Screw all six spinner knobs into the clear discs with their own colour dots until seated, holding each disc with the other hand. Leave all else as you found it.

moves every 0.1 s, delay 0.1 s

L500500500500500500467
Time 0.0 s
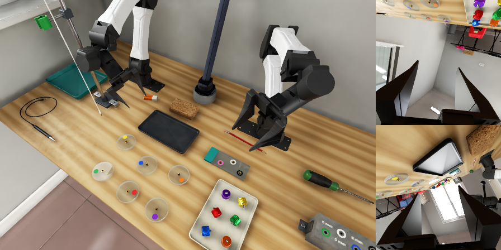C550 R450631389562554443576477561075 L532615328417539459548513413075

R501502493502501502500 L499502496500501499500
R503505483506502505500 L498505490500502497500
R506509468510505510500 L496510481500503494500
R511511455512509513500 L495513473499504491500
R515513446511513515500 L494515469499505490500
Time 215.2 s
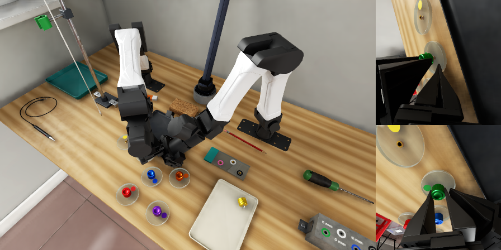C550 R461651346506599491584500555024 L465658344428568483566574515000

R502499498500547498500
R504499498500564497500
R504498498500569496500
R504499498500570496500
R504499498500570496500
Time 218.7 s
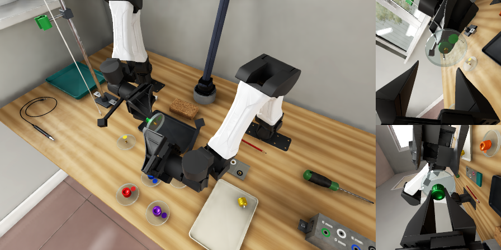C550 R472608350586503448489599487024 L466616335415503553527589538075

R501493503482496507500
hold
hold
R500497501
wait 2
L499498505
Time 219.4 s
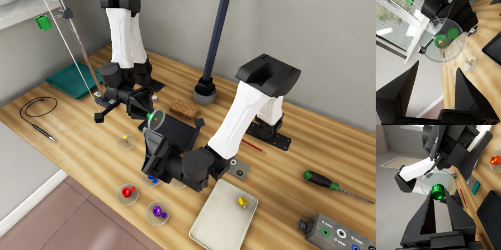C550 R473607351588500452483593468024 L466616335415503553527589537075

L500495510500500501500
L504491517
L508488522500499501500
L509487522
L509489520
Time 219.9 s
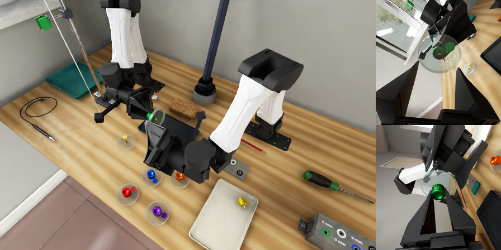C550 R473607351588500452483593468024 L468613342415503552526589538075

L508493515500500500500
L506496510
L503497506
hold
hold
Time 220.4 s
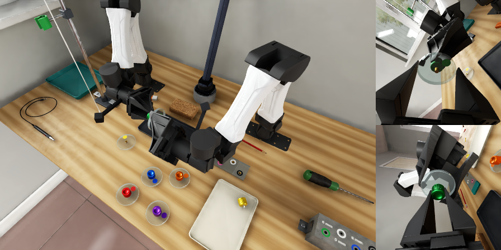C550 R473607351588500452483593468024 L470611345415503552526589538075

hold
L500500501501500499487
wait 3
L500500502500500500492
hold
hold
R501493498517499487506 L503497502480500513500
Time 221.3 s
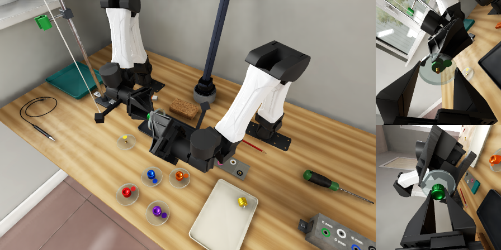C550 R473607351588500452483593469024 L470611345415503552526589538069

R501491497537499474500 L505496502459501527500
R498491496552499464500 L504497503444502537500
R496493496557500461500 L502499504439502539500
R497496496559499461500 L503503503439502539500
R497497495560499460500 L503503502438502539500
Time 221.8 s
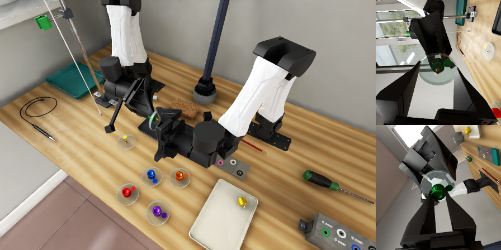C550 R473607350588494452528587540024 L471611346414501551480592466069

R497497496560500460500 L502504502438502539500
R497498496560500460500 L501504502439502538500
R497498496560500460500 L500504501439502538500
R497499496560500460500 L500503499439502538500
R497499497560499460500 L500502499439501538500
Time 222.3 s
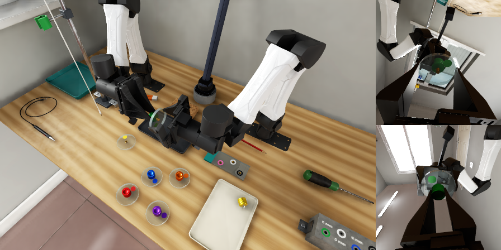C550 R473607350584490447554506584024 L471613345415499553448516416069

R497498497561499460500 L499501498439501538500
R497498497561499460500 L499500498438501539500
R498498498561500460500 L499499497438501539500
R499499500561499460500 L500501498438501538500
R500500501561499460500 L500500497439501538500
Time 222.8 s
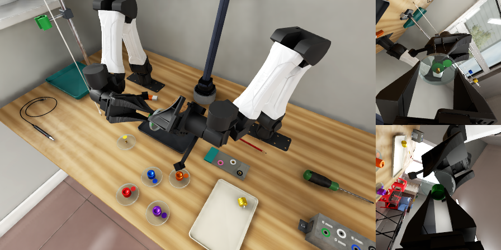C550 R473608351581495441520408535024 L471613344417501555471414458069

R500499501560499461500 L499498496439500539500
R499499501554498465516 L498498498445500535500
R497496500519498487500 L499496498479499513500
R497493500480498511500 L499494499518499489500
R500494500452498529500 L500496498546498472500
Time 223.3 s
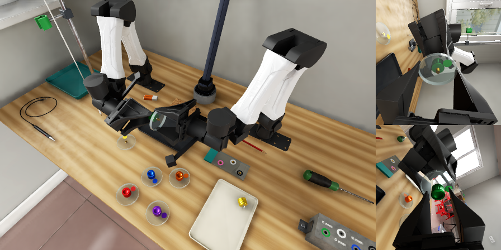C550 R473608351581499442488402486040 L471613344416503555501400506069

R501496501441498537500 L499495500557498466500
R500498500438498540500 L500496501559498464500
R499499499437499542500 L500498502561498462500
R499500498437500542500 L501498501561498462500
R500500498437501541500 L501497501561498462500
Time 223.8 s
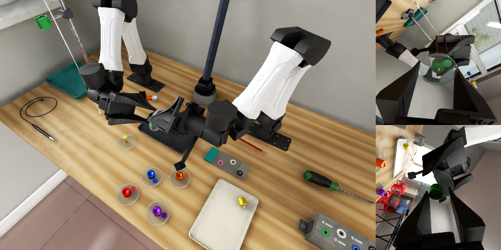C550 R473608351584497446540437566040 L471614344416501554454447429069

R500500499437502540500 L501496501561498463500
R499501499438502540500 L501496502561499463500
R499499499438503540500 L500495502562499463500
R499497499438503539500 L500493501561499463500
R500497499438502539500 L499492500560499463500
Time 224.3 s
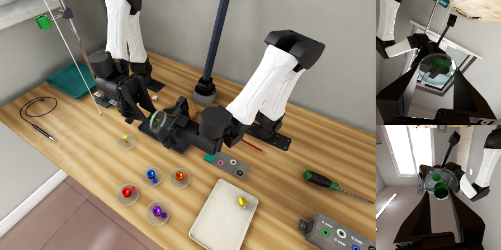C550 R473608350584497446552533579040 L471614345415500552453543423069

R500497499438502540500 L499492500560499463500
R500498500438502540500 L499494500561498463500
R500498501438502540500 L500497500561498462500
R499498502438502539500 L500497499561499462500
R500498502445502535480 L500497499555499466500
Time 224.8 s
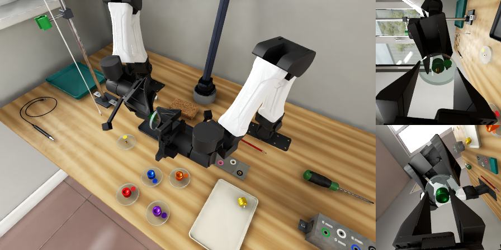C550 R472607350585497447510599510040 L471612346414502551500600496069

R501497501478501513500 L500495499521499488500
R501495499517499489500 L500493498481500513500
R499495498543498472500 L501497500452501531500
R500496498554498464500 L500498501440501538500
R502497499558498462496 L501502501437501540500
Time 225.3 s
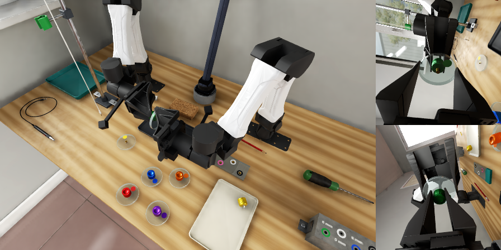C550 R472607349584497447516597520024 L471611347414501551492599485069

R502498500559498461500 L501505500438501539500
R501498500559498461500 L500505500439501538500
R500497501559498461500 L500505500439501538500
R500495500558498462500 L499505499438501538500
R500494500558498462500 L499505498438501538500
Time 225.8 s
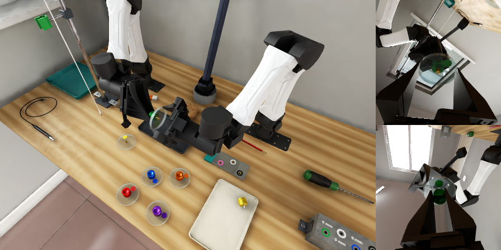C550 R473610350585498447552521583024 L471612346415499552450528418069

R499493499557499462500 L499503498438501537500
R499493500557499462500 L499503499439501537500
R499492499557500462500 L500503499439501537500
R499493498558500463500 L500503499439502537500
R499494499559500462500 L500503499439502537500
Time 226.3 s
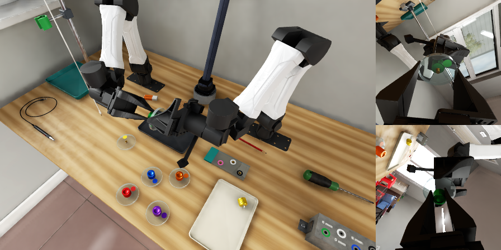C550 R474609352585498448532423556024 L470613344415500553464426443069

R498496499559500462500 L500503500439502537500
R498496498560500462500 L500502500439502537500
R497496498553501466516 L500499501445502533500
R496494497518502488500 L499496502479502514500
R496493497479502512500 L499494504518501490500
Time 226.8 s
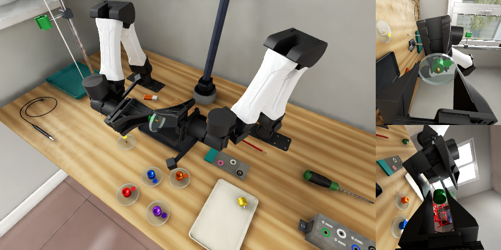C550 R474607352585498447487402484040 L470613343416503554506401515069

R498496497452503530500 L500496502546500473500
R500498497441503537500 L501495502557499466500
R499501497438503539500 L501496502559499464500
R498503498438502539500 L501498504560499463500
R499502498438502540500 L501498503561499463500
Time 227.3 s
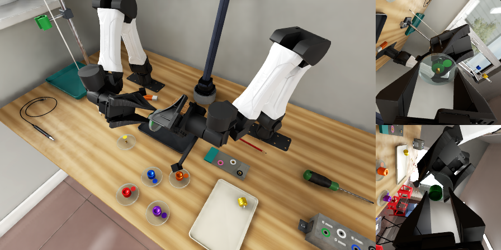C550 R473608351584497447535427559040 L470614344416501554461430441069

R499501498438502540500 L502496503562499463500
R499499498438502539500 L502496502561499462500
R499498498438502539500 L501495502561499462500
R499497498438503539500 L500493501561498463500
R499496498437503540500 L499493501561498463500
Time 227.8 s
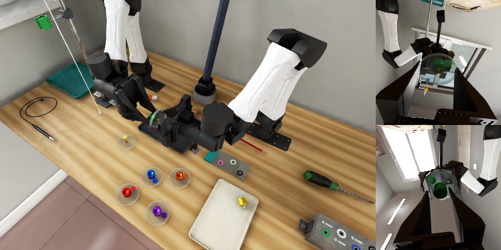C550 R473608350585497447553517583040 L471614345415500552449521417069

R499497498438502540500 L499494501561499463500
R499498499438502540500 L499493500561499463500
R500498500439502539500 L500495500561499463500
R500497502438502539500 L501496500561499462500
R500498502439502539500 L500497499561499462500
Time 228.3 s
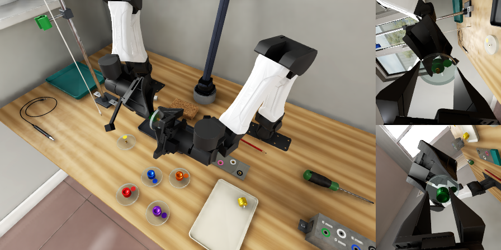C550 R472607349585497447512598513040 L471612346414502551495599488069

R501499503442502537500 L499497499558498464500
R502500503459501527500 L500498499541499474500
R502500503 L500499498521499487500
R502500502492500505500
L500500499
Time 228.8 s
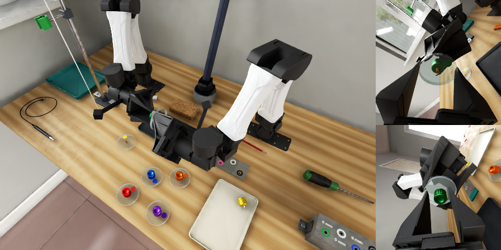C550 R473606350585497447478589460040 L471611346414503551527587541069

hold
R499501501503500498480 L500500500497500502500
R503501501520499487500 L501497500479500514500
R506500500539498474500 L501495499459501527500
R504498501552498465500 L500495501445501536500
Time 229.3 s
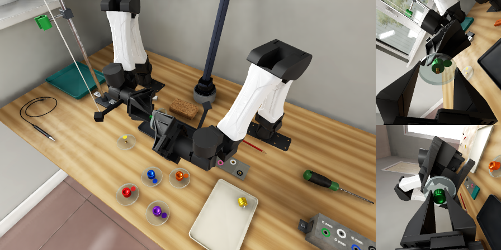C550 R473607350584497446490597480024 L472611346414502551515596522069

R503498501557497462500 L499497501439501539500
R503499501559496461496 L501501499438501540500
R503498501560496461500 L501504499437501540500
R504499501560496461500 L499504499438501540500
R504499502560496461500 L499505499438501539500
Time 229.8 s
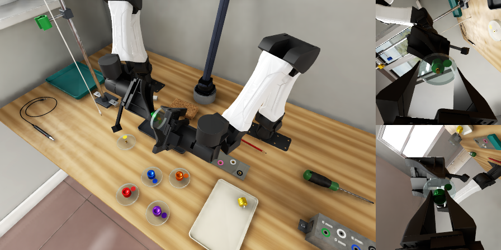C550 R473609350584497446543565563024 L472612346415499552461567437069

R503498503560497461500 L498504499439501538500
R503496502560497460500 L498504499438501539500
R503494502560497460500 L498502499438501539500
R502494501559497461500 L498502499438501539500
R501493501559498461500 L498500499438501538500
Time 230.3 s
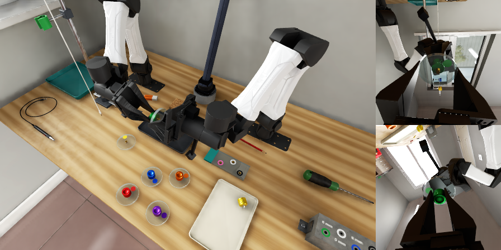C550 R474610351585498447550470581024 L471613345416499554448474418069

R501493500559498461500 L499500500438501539500
R501494500560498461500 L499501500438502538500
R501496501560499462500 L500501501438502538500
R501496500560499462500 L499499501438502538500
R501496500554499465516 L499497502444503535500
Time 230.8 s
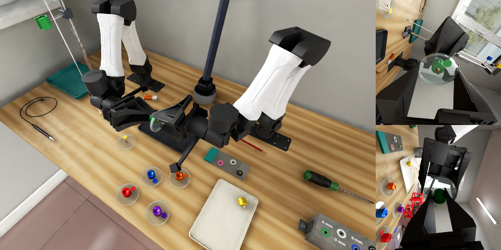C550 R475609353585498448507402516024 L471614343416502554487402484069

R498495498520500487500 L499495503479502514500
R497494498480502512500 L499492503517501491500
R499497498453502529500 L500494502545500474500
R499499497441502536500 L500494501556499467500
R499501497438502539500 L499497502560499464500
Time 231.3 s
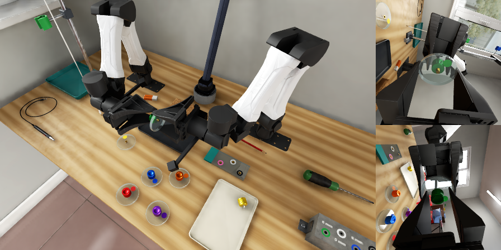C550 R475608352585497448513405527040 L471613344416502554481406473069

R498502497438503539500 L499499502561499463500
R499501498438503539500 L501498502561499462500
R499502498438502539500 L501497501561499462500
R499501498438502539500 L501495502561499462500
R499499497438502539500 L501495502561499463500
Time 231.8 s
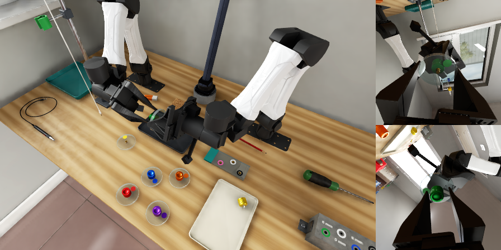C550 R474609351585497447552485584040 L471614345415500553447488416069

R500497498438503539500 L501494502561499463500
R500496499437503539500 L501493500561498463500
R500498500437503540500 L500492500561498463500
R500499500438502540500 L499492500560499464500
R500499500439502539500 L499494500560499463500
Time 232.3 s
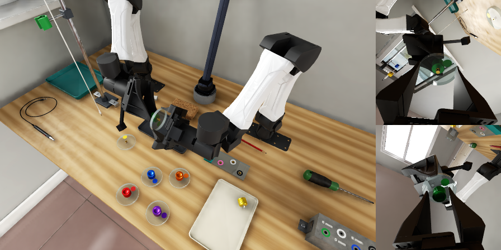C550 R474609350585497447533581548040 L471612346414500551472583452069

R500497501438502539500 L500496500561499462500
R500497502438502539500 L500496499561499462500
R501497503445502535480 L499496499555499466500
R502495501479500513500 L500495498521499488500
R502494499517499488500 L501494497481500514500
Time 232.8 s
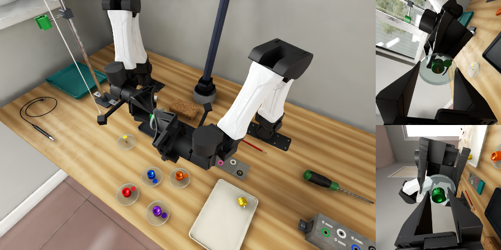C550 R474607351585497447486595472024 L471611346414502551519594527069

R500498498546498471500 L501497499452501531500
R499498499557497464500 L501498500440501539500
R501498500560497462495 L501500501437501540500
R502499501561497461500 L502502500437501539500
R501500502561497461500 L502503500437501539500
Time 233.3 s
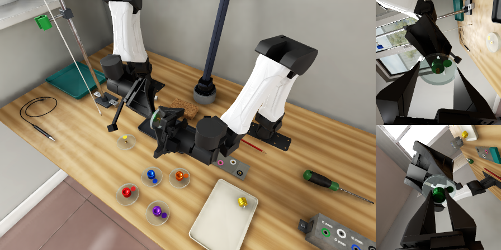C550 R474608350585497447533580549024 L472612346414500551471582451069

R500501502561498461500 L501503499437502539500
R500501502562498461500 L500503498438502539500
R500500501561498461500 L499502497438501538500
R500499502561497461500 L499501497438501539500
R500498503561497461500 L499500497438501539500
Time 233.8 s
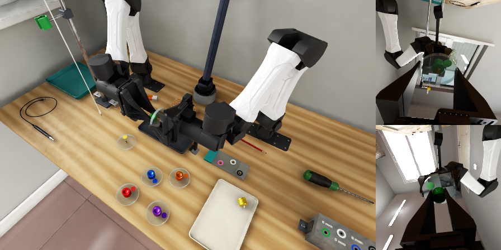C550 R474609351585497447552483584024 L471613345415499553447484417069

R499497503561498461500 L498499497438501539500
R499497503561498461500 L499498498437501539500
R500497503561498461500 L499498497438501539500
R500498503561498461500 L499499497438501539500
R500497502561498461500 L499497497438501539500
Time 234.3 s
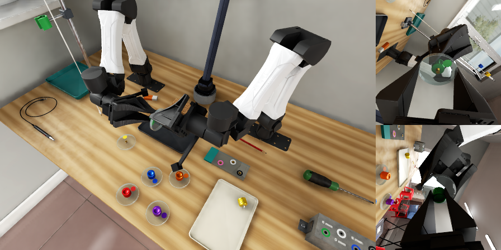C550 R475610352585498447518408533024 L471614344417502555476409466069

R500497501554499465516 L499495498444501536500
R499495500520499487500 L499493499478500515500
R497494499480501512500 L499491500516499491500
R499497499452501530500 L500493498544498474500
R500499498441502537500 L500494499556498467500
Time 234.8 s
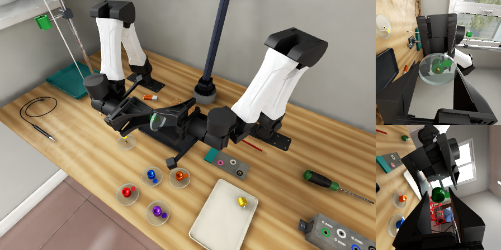C550 R475608352585497447503400509040 L471613344416503555491401491069

R500502498438502539500 L500497501560499464500
R499503498438502539500 L501500501561499462500
R500502498438502539500 L502499501561499462500
R500502498438502539500 L501497502561499462500
R499500498438502539500 L500496502561499462500
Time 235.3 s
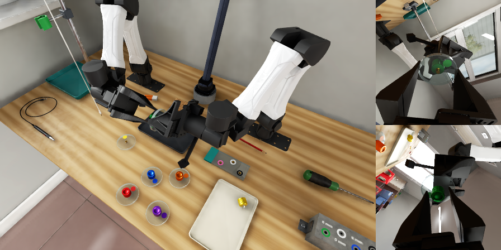C550 R475609351585497447548463579040 L471614344416500554450465421069

R499498498438502539500 L500495503561498462500
R499496499437502540500 L501494502562498462500
R499496499438503539500 L501494502561498463500
R499498499438503539500 L500493501561499463500
R500499499439502539500 L499493500561499463500
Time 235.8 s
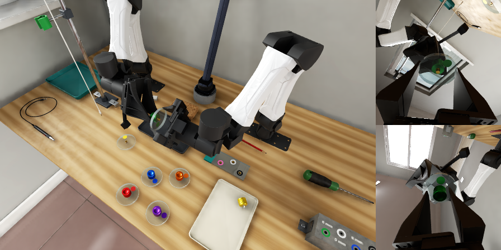C550 R474609350585497447541567562040 L472613346414500551463569438069

R500498501439502539500 L499494499561499463500
R501496501438502539500 L500497499562498462500
R500498502438502539500 L499497499562498462500
R500499503442502537500 L499497499558499464500
R501499503459501526500 L499498498541499475500
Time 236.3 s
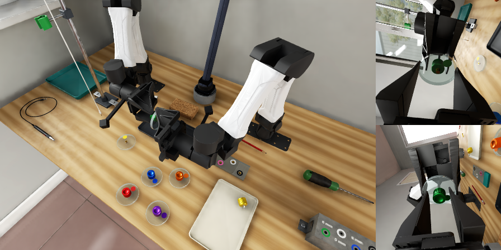C550 R474608350585497447495599486040 L471612347414502551511598515069

R502500502478500514500 L499499497521499487500
L500499498
hold
R499501500504500498477 L500499501497500502500
R500498499520499487500 L500496500480500513500
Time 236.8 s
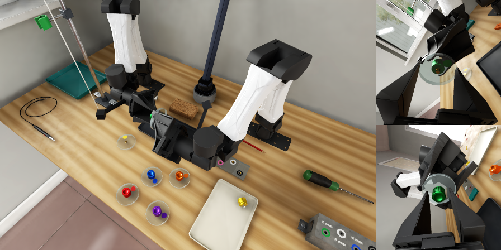C550 R474607351585497447479589460036 L471611346414503551526588539069

R500495497539499474500 L501494500460501526500
R500495497553498466500 L500493501444502536500
R500497498559498462500 L500495502438502540500
R501499499560498461492 L501499501437502541500
R502500499561497461500 L502502500437502540500
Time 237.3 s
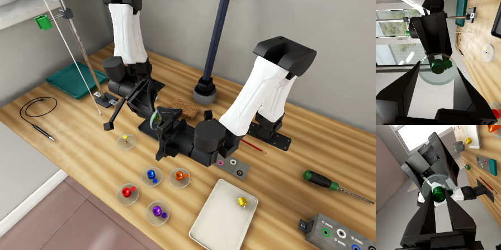C550 R474607350585497447519595524024 L472611347414501551486596476069

R502502500561497461500 L501502500438501539500
R502502501562497461500 L500501499437501540500
R502502502562497461500 L499502499437502539500
R502501502562497461500 L498501498438502539500
R501499503562497461500 L498499498437501539500
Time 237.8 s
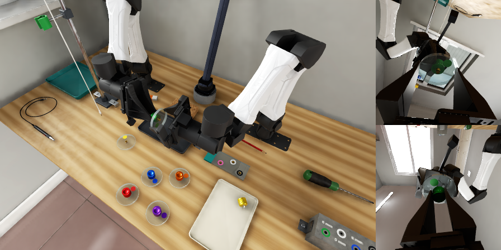C550 R475609350585497447553505584024 L472613345415499553447507416069

R502498503562497461500 L498498498438501539500
R501497503562497461500 L498497498437501540500
R501498502561497461500 L498497497438501540500
R501499503562497461500 L498498497437501540500
R501499504561498461500 L499497498437501539500
